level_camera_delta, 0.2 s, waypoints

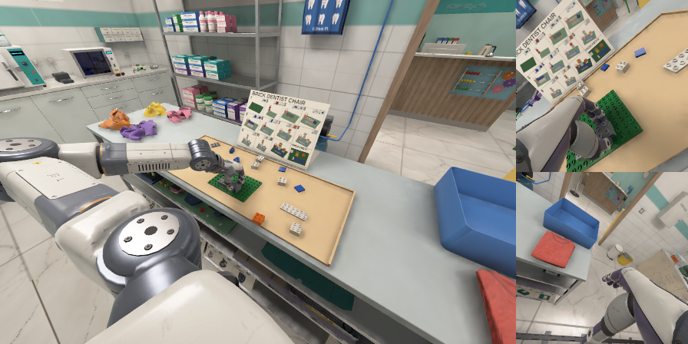R 537 208 -280, 0 100 0, 78 0 62, 96, tips 15 -12 123, 21 106 124, 4 106 125, -13 107 122, -28 104 102. L -88 476 501, 2 100 1, -60 2 -80, 25, tips 15 -28 124, 23 -68 125, 6 -68 125, -10 -43 56, -22 -41 51. Base. Head 52 39. Camera 516, 0 63 78, 100 0 0

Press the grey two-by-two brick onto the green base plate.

R500500500 L500501499500500500486t504465485i498518494m499517493r500500500l501501500 B500500500 E498500
